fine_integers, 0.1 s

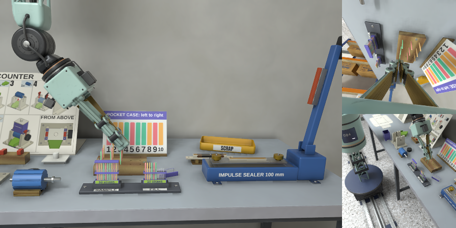R 636 459 97, 64 0 -77, 1 100 0, 3. Camera 698 -339 332, 10 98 -19, 100 -9 3
63581,45873,9700,114,24438,14,312

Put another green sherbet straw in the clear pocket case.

63822,45608,13200,119,24463,-4,403
